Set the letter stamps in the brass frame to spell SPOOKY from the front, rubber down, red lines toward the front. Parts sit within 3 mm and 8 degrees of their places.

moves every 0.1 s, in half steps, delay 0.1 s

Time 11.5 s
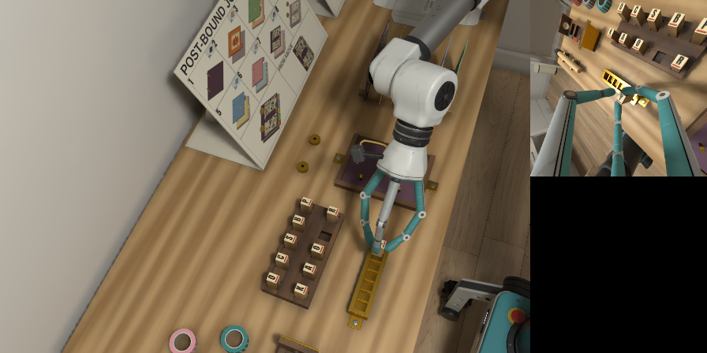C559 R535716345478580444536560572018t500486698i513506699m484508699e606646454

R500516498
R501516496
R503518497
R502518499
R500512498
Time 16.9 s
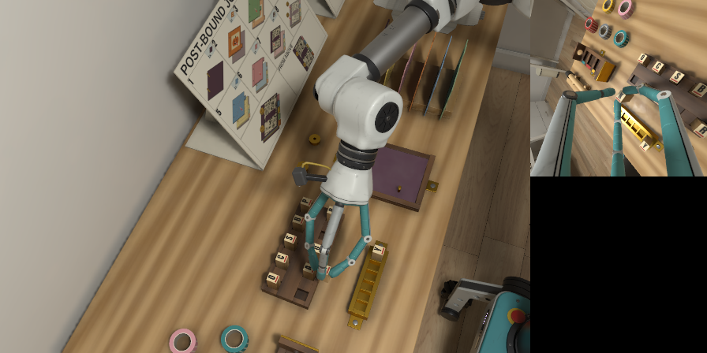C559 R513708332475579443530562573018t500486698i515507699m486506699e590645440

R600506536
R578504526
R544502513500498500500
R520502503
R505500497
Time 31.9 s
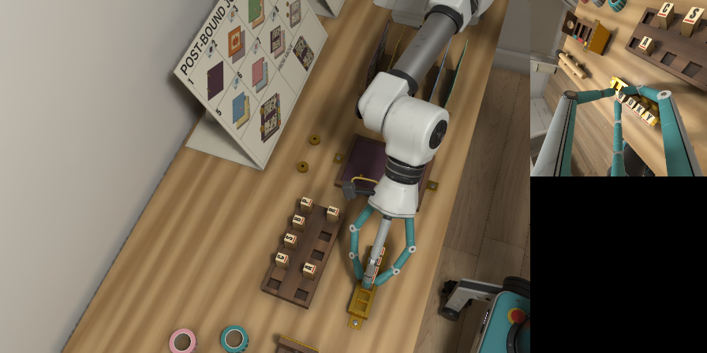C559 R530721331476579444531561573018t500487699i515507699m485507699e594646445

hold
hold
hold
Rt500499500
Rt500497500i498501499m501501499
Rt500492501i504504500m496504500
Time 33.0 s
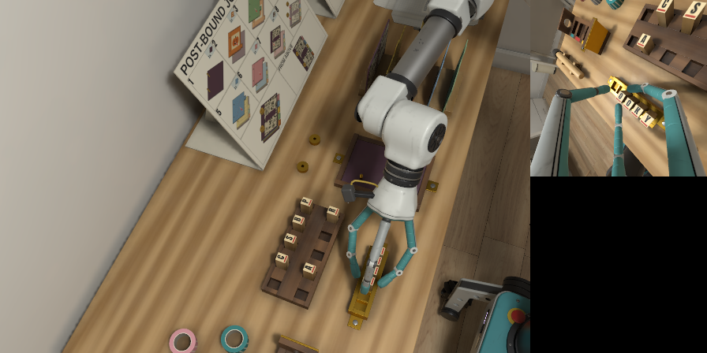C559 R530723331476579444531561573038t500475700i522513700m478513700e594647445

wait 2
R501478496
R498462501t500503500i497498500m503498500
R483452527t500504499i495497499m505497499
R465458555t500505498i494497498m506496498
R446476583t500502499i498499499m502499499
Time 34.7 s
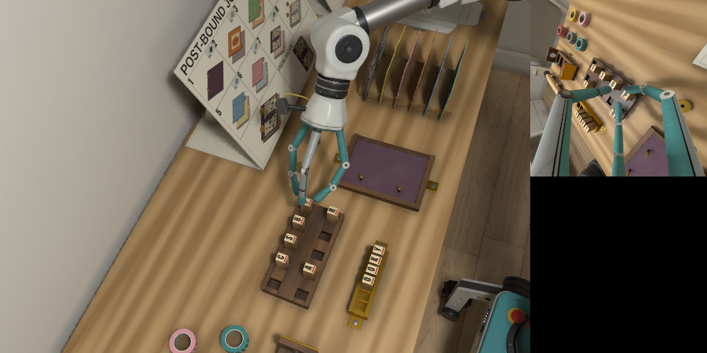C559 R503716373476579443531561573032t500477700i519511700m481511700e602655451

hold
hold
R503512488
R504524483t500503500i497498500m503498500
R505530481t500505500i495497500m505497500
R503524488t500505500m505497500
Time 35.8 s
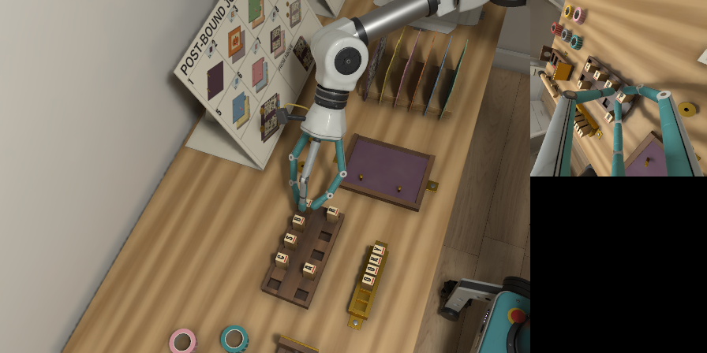C559 R503722371476579444531561573019t500485699i515507699m485507699e601658450

R500480498e501488502
R500462498e500482502
R503448495e500476502
R511434480
R523430458500498500500
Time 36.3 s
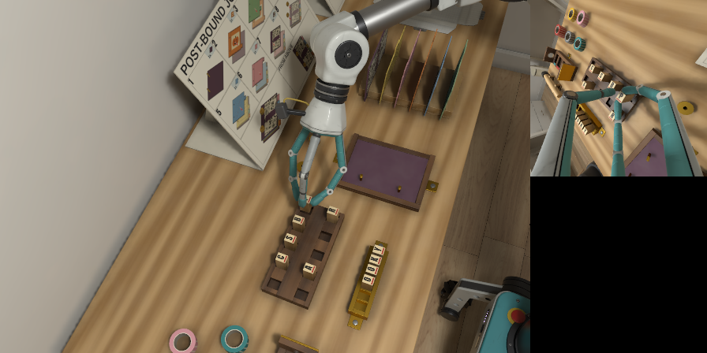C559 R503717371476579444531561573018t500486699i515506699m485507699e601654451

R538450431
R547478413
R554498402498498500500
R555502399
R558502397e485484488
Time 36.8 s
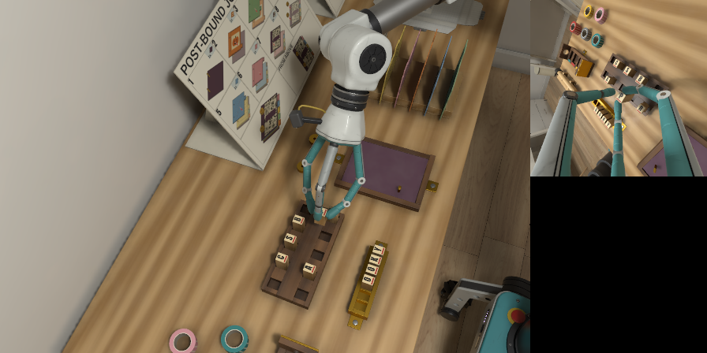C559 R511708357476579443530561573018t500486699i515506699m485507699e600648450

R558504397e480480482
R558506397500498500500e476480479
R554504402e472482474
R546504417e475484477
R535500437498498500500e480488480
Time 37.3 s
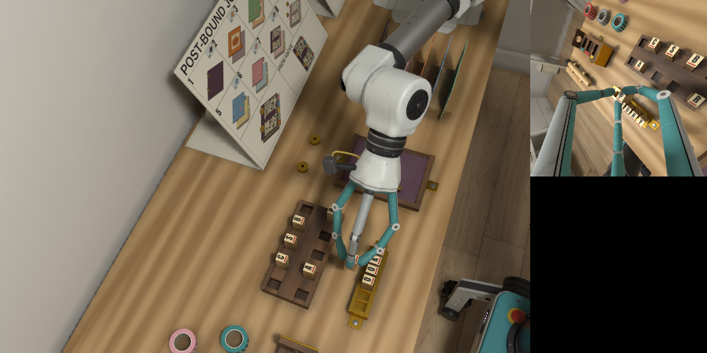C559 R524710334477579443529562573018t500486699i515506699m485507699e595643445

R522500462e492496492
Re497502497
hold
hold
hold
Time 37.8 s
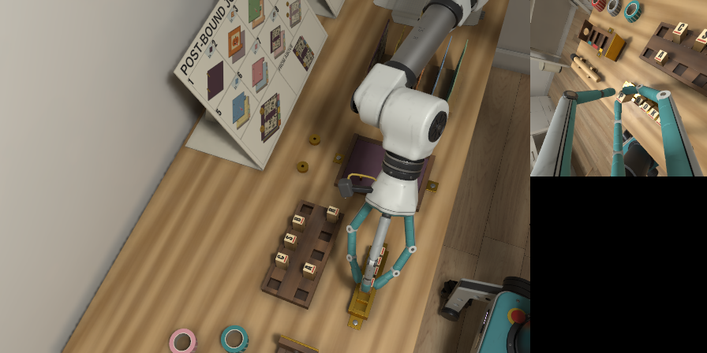C559 R528710326477578442529563572018t500486699i515506699m485507699e592641443

R501514496500504498500
R501530496501508496500
R501540496
R500536498
R500528498
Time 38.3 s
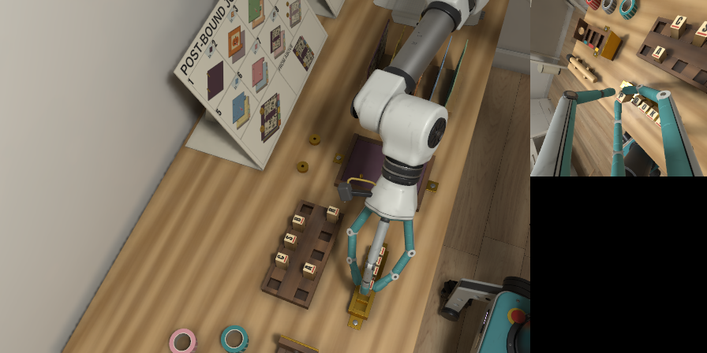C559 R528714326477579443532562572018t500486699i515506699m485507699e592642442

R500522498
R500516498
R501516496
R501518496
R501518496
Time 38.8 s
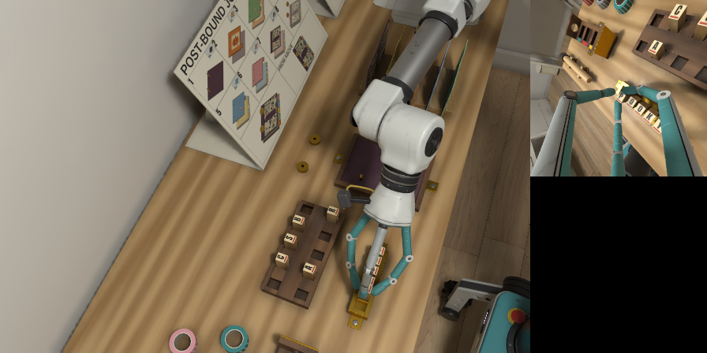C559 R528720326477579443533562572018t500486699i515506699m485507699e591645442

R500512498
hold
hold
hold
Rt500499500i496500499m504499499
Rt500494500i501503499m499502499
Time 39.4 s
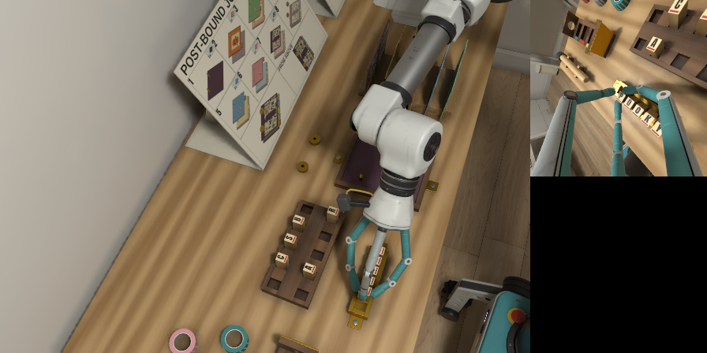C559 R528722326477579443533562572018t500486699i515506699m485507699e591647442

Rt500490501i506506500m494505500
Rt500490501i507506500m493506500
Ri506504501m494504501
hold
hold
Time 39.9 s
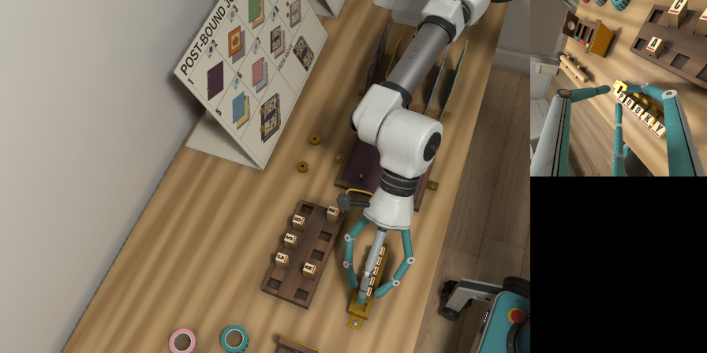C559 R528722326477579443533562572038t500475700i522513700m478513700e591647442

hold
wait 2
R501482496
R498466500t500503500i497498500m503498500
R482456514t500504499i495497499m506497499
R461458531t500502500i498499500m502499500
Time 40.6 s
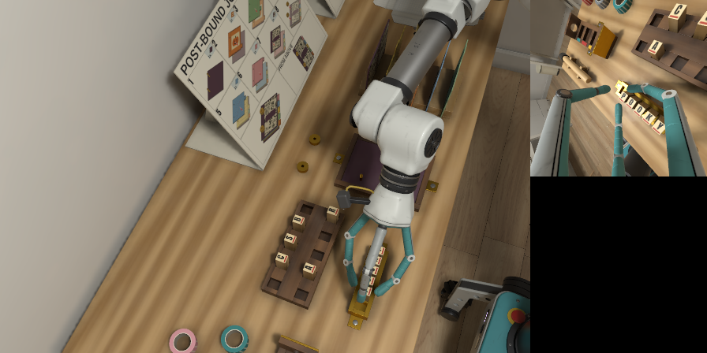C559 R528719327477579443533562572035t500476700i521512700m479512700e591646442

R435474551t500501500
R419490564m499500500
R412502570501500502500
R412504570e497530497
R412506570501498502500e492526492
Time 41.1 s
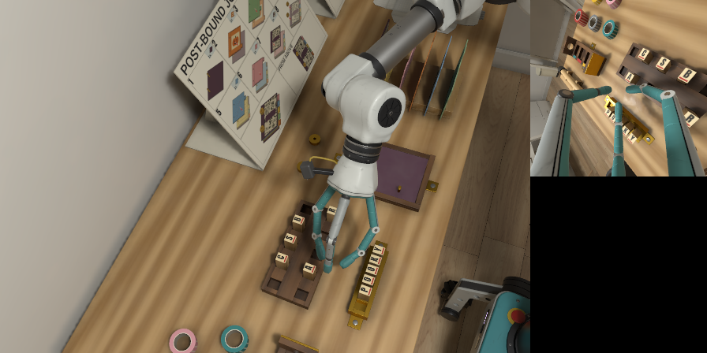C559 R512715339477579443532562572032t500478699i519511700m481511699e592649443

R415506567
R427506558
R446502542
R471500524
R487498509
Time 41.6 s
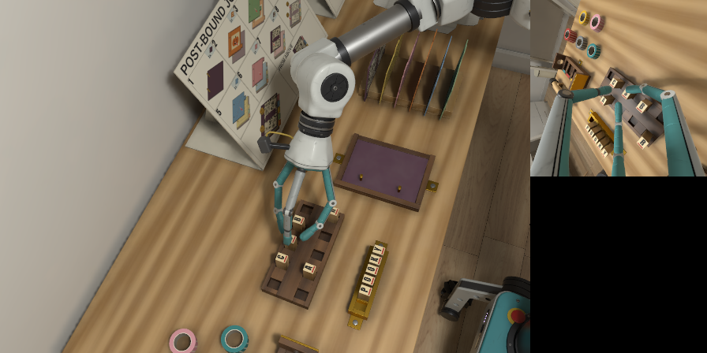C559 R496717353477579443531562572032t500478699i519511700m481511699e589654440

hold
hold
hold
R502512490501500502500
R503524482t500503500i497498500m502499500
R503530482t500505500i495497500m504498500
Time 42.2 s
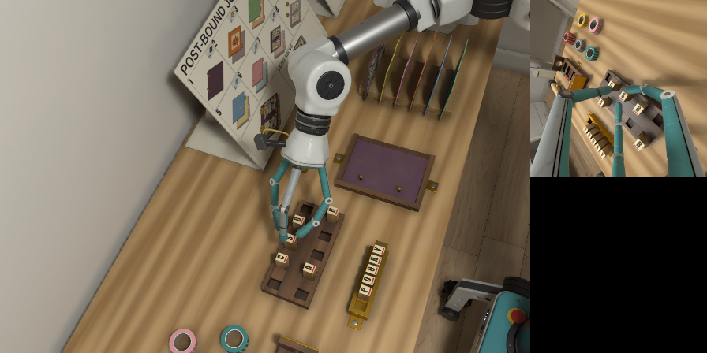C559 R495717353476579443531562572032t500478699i519511700m481511699e589655440

R501524488t500505500m504498500
R501516494t500505500i495497500m504498500
Rt500501500i499499500m501500500
R500502498t500503499i494497498m505497498
R500498498
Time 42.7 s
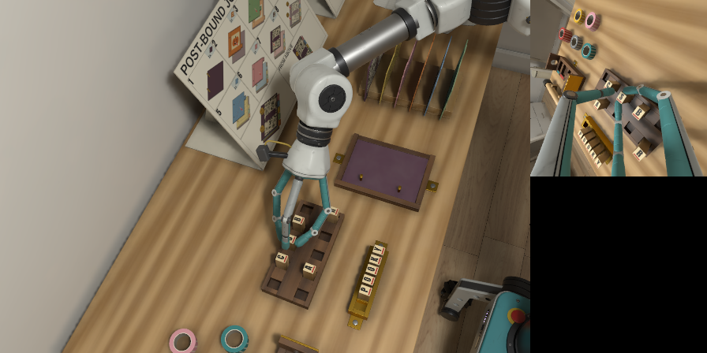C559 R495722351476579443530562573020t500485699i515508700m484508700e588657439

R500490498t500504499i493497498m506497498
R500480498m506498499
R500462498
R505448495
R520434480
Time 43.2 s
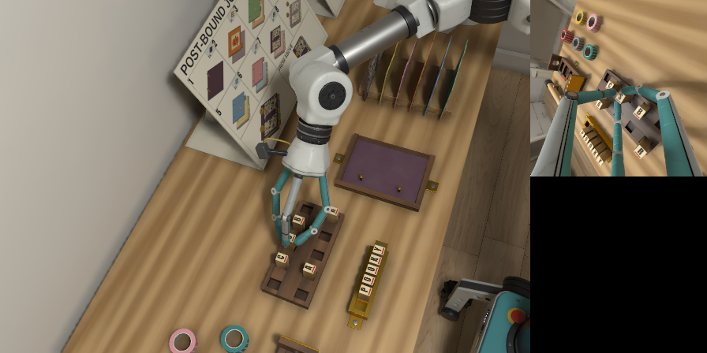C559 R495719352476579443531562573016t500488698i514505699m484507699e589656439

R539432462
R559452441
R575478426e510470509
R585500419498498500500e510476509
R588504415e502478500
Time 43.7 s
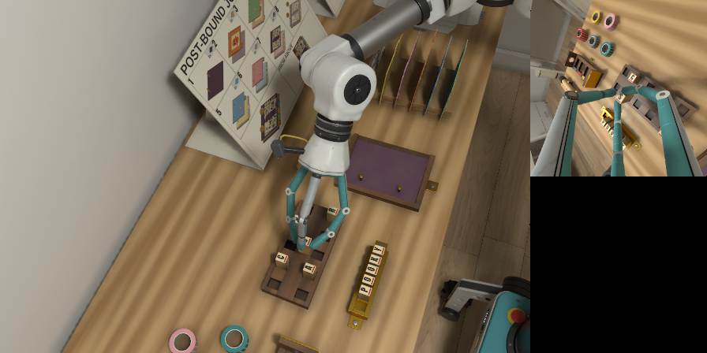C559 R504708343476579444530561573016t500488698i514505699m485506699e590648441

R588506415
R583506418500498500500
R572504430
R555502446500498500500
R533502467
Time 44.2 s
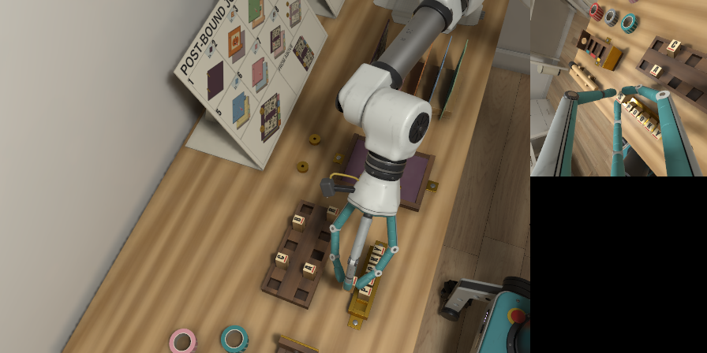C559 R522710325476578443529562573016t500488698i514505699m485506699e589641440

hold
hold
hold
R499514498500500498500
R499530498503502497500
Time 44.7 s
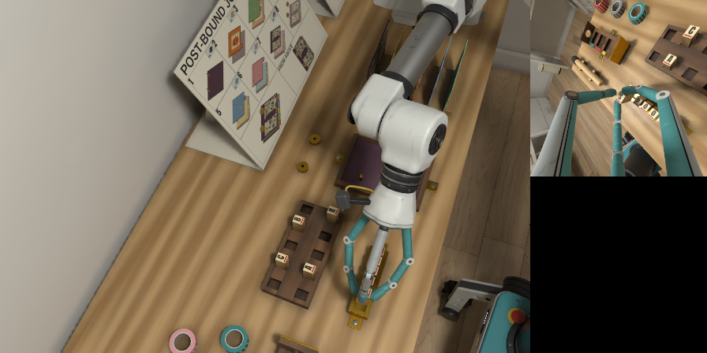C559 R527710321476578443529562573016t500488698i514505699m485506699e589640439

R499540498
R499536498
R500528498500500498500
R500522498
R500516498
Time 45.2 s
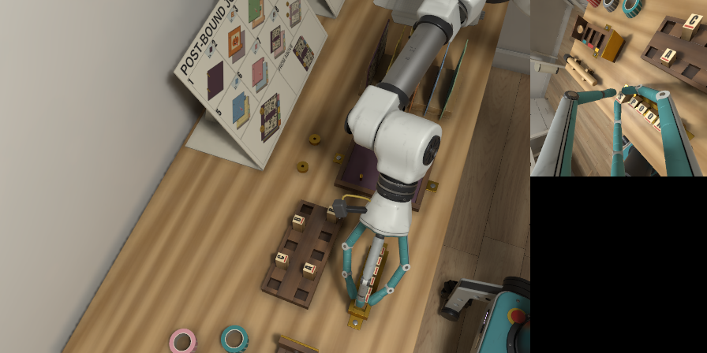C559 R526717321477579444531561573016t500488698i514505699m485506699e587644438

R501516496
R501518496e500506500
R500518498
R500512498
hold
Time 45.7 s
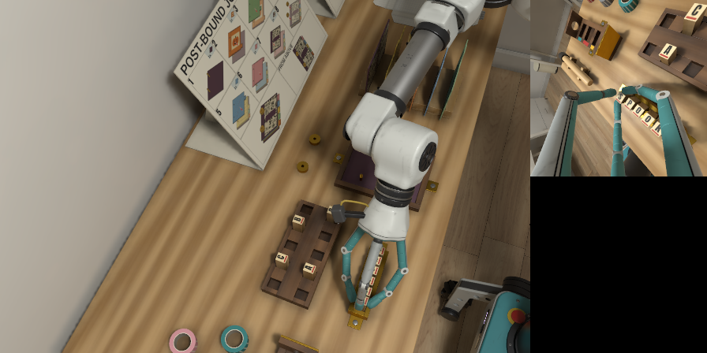C559 R526722322478579443531561573016t500488698i514505699m485506699e587645437

hold
hold
hold
Rt500496500i498501499m503501499
Rt500490501i504505500m497504500
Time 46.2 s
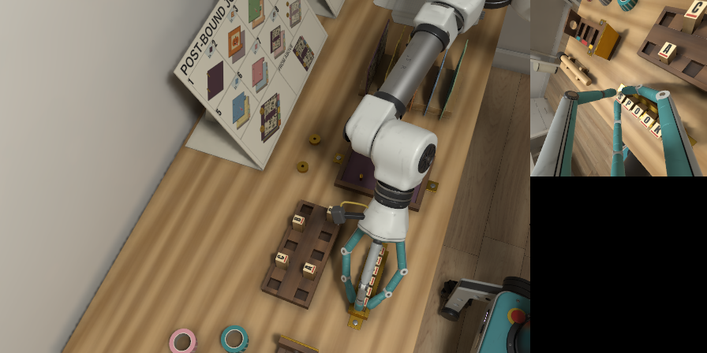C559 R526723322478579443531561573016t500488698i514505699m485506699e587646437

Rt500487501i508507500m494506500
Rt500490501i508506500m493506500
Rm495503500
Ri502501500m498501500
hold
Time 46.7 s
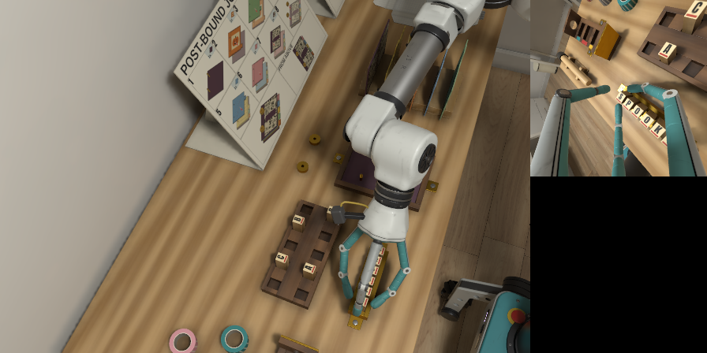C559 R526723322478579443531561573039t500474699i523513699m477513699e587646437

hold
hold
R502482499
R502460499t500497500i502502500m498502500
R504432507t500491500i507504500m493504500
R510414519t500486500i512507500m488507500
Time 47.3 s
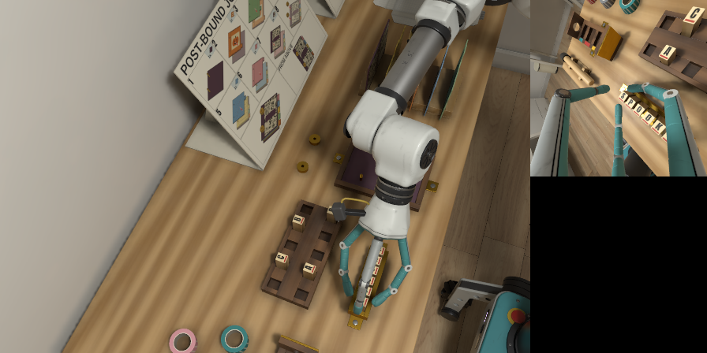C559 R526719322478579443531561573042t500472700i524514699m476514699e587644437

R515404537t500484500i515508500m485508500
R522406549t500488500i512507500m488507500
R525410556t500493500i507504500m493504500
R523418554
R520436542e543478532
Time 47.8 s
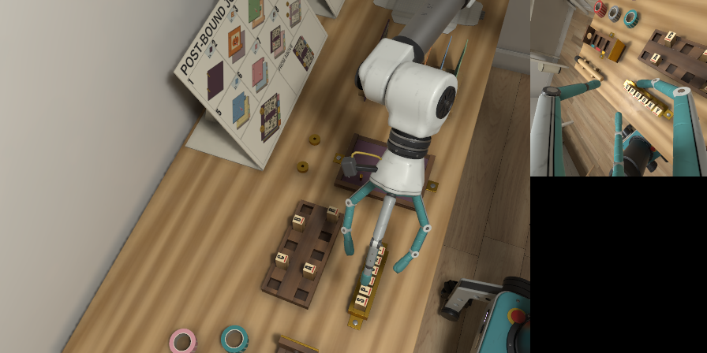C559 R530698332477579444531561573080t500454700i540523699m460523700e595636445

R513452528
R509474515
hold
hold
hold
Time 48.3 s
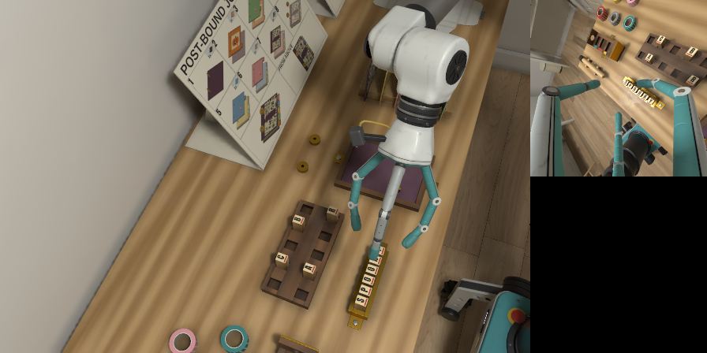C559 R532691337478579444531561573081t500453700i541523699m459523699e602632449

hold
hold
hold
hold
hold
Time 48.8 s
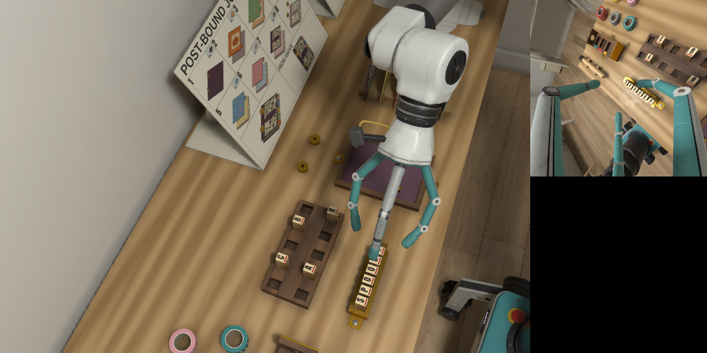C559 R532691337478579443531561573081t500453700i541523699m459523699e602632449

hold
hold
hold
hold
hold
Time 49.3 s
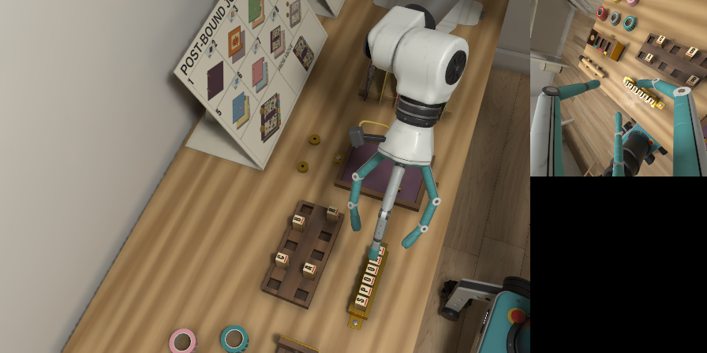C559 R532691337478579443531561573081t500453700i541523699m459523699e602632449

done
